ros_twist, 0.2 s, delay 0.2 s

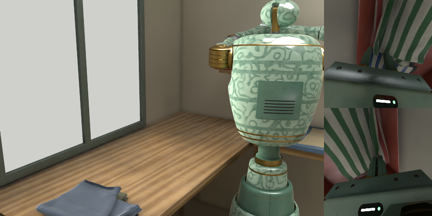R 596 -164 436, 39 -16 -91, 82 -38 42, 5. L 653 -46 435, 38 -16 -91, -83 38 -41, 33. Base. Camera -1582 272 685, 96 14 -25, 15 -99 -1

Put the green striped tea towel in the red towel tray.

right_twist: {linear: {x: 0.007, y: -0.004, z: 0.078}, angular: {x: -0.03, y: -0.07, z: 0.00}}
right_gripper: {position: 0.033}
left_twist: {linear: {x: 0.008, y: -0.002, z: 0.079}, angular: {x: -0.02, y: -0.03, z: -0.02}}
left_gripper: {position: 0.033}
cmd_vel: {linear: {x: 0.000, y: 0.000}, angular: {z: 0.00}}
